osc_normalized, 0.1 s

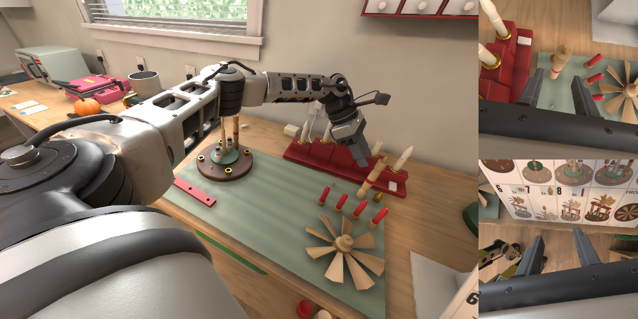R 367 -335 1095, 41 28 -87, 57 -82 0, 44. L 608 127 1006, 13 -66 -74, -98 -19 0, 42. Base. Head 49 41. Camera 96 64 1329, 50 57 -65, 75 -66 0

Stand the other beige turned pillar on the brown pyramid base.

[0.000, 0.000, 0.000, 0.000, 0.000, 0.000, 0.20, 0.008, -0.050, -0.050, 0.000, 0.000, 0.000, 0.24, 0.000, 0.000, 0.000, 0.000, 0.000]
